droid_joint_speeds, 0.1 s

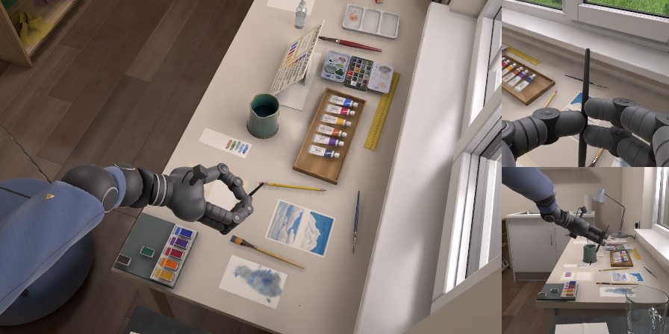R joints 115 50 -121 124 -33 -42 -136, 862 -173 955, 84 21 -49, 23 -97 -1, 0, tips 0 -12 158, 15 8 161, -15 9 161. Torso joints 540. Base. Camera 864 -618 1823, 0 52 -85, 100 6 4

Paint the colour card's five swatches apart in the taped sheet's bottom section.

[-0.07, 0.55, -0.20, 0.33, 0.60, 0.03, -0.80, 1.00, 0.000, 0.000, 0.000, 0.000, 0.000, 0.000, 0.000, 0.000, 0.000, -0.015, 0.000, 0.000, 0.00]
